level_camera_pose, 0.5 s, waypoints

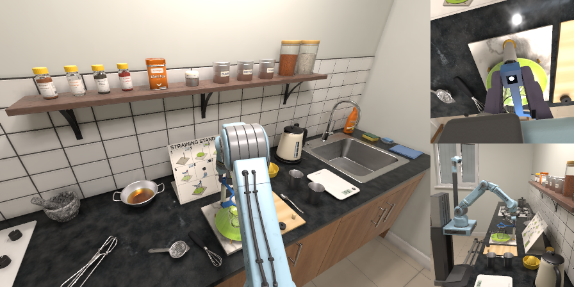R 29 559 697, -8 99 15, 89 1 45, 23. Base. Camera 731, 0 48 88, 100 0 0
R507640424492599515589501545023 B500500500

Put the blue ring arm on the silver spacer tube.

R507643424492598516590500544000
